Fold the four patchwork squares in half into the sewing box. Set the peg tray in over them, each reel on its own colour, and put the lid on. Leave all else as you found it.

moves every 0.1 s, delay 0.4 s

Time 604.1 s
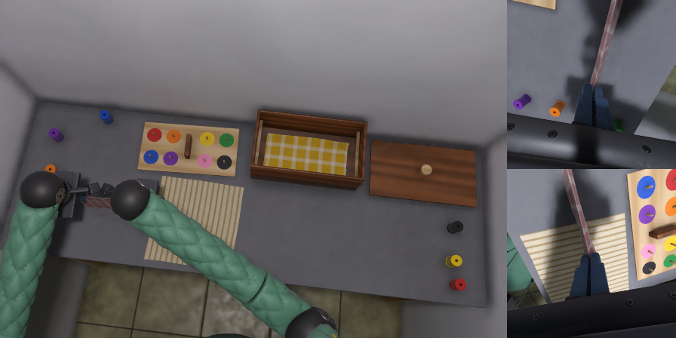C572 R439788318501598519509481598002e535767237 L390788323501598519490519402002e357766194

R549498501 L549498500501501500500e528508514
R549498500501500500500 L548497501501500500500e528507514
R549498500501501500500 L549497501501500500500e530506515
R548497500502501500500 L549497500502500500500e530505514
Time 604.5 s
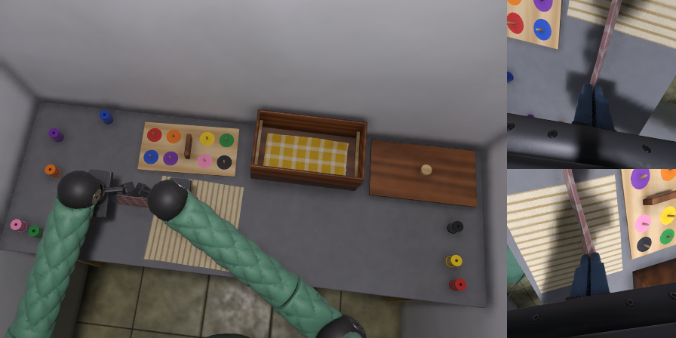C572 R459788319502598520510480597002e552768233 L411788324502598520490520403002e368770198

R550497501 L550498500e531505514
R549498500501500499500 L549498501e531504515
R549497501 L549497501501501499500e531502515
R549498500501500500500 L549498500e532502514
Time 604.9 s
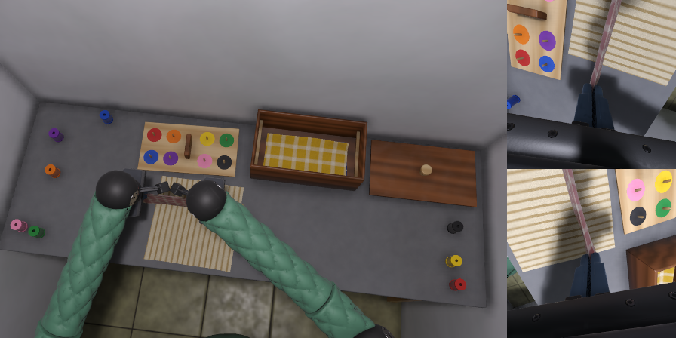C572 R480787319502598521511478597002e568767228 L431787324502598521490521403002e379773203

R548498500501500500500 L548498500501500500500e532501514
R547498500 L548497500502500500500e533500514
R547497501501500499500 L547497501e533499514
R548498500 L547498500e533499514
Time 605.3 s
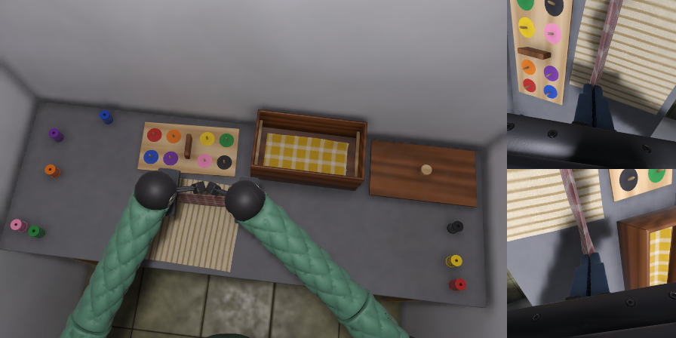C572 R501786320503597523511477597002e585764222 L452787325503597523489523403002e392775207

R548497500502501500500 L548498500e533498514
R547497500 L546497501501501500500e533497513
R547497500 L547497501502501499500
R547497501501500499500 L547497501
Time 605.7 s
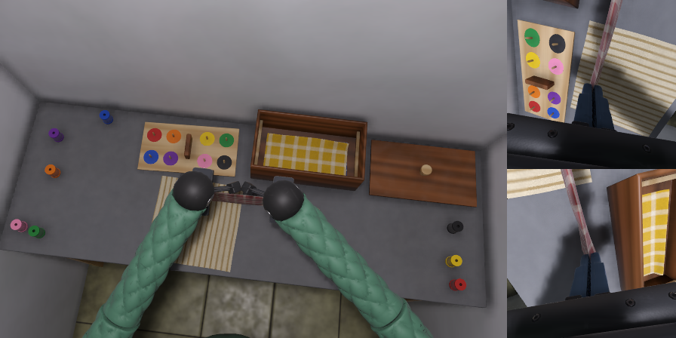C572 R522786321503597524510476596002e600759216 L473786326502597524489525404002e405775212

R543498502502500499500 L543498502
R541497505 L541497505501500500500
R532498510 L532499510
R525499516499500500500e504494507 L525499516500500500500
